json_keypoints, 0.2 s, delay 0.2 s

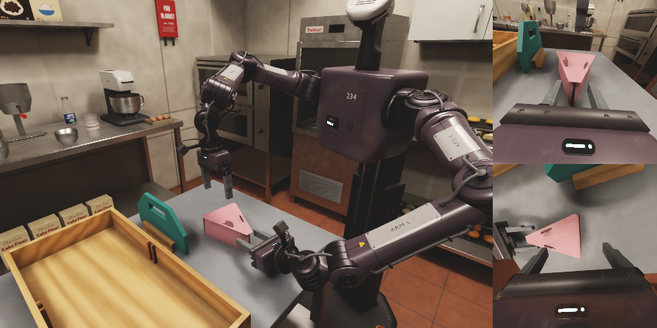R 555 -46 138, -3 14 -99, 21 -97 -14, 108. L 523 98 47, 20 -96 -19, -98 -21 2, 51. Base. Camera 800 640 540, -41 -82 -41, -89 45 -1
{"right": {"points": [558.1, -62.2, 256.6, 541.2, 16.0, 146.7, 568.4, -107.5, 128.8]}, "left": {"points": [499.0, 212.9, 70.2, 488.8, 90.3, 47.8, 557.8, 105.1, 46.6]}, "base": [0.0, 0.0, 0.000]}

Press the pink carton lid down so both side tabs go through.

{"right": {"points": [568.0, -104.9, 292.1, 550.7, -26.9, 182.1, 577.9, -150.5, 164.4]}, "left": {"points": [487.8, 263.5, 108.5, 477.7, 140.9, 86.1, 546.6, 155.7, 84.8]}}
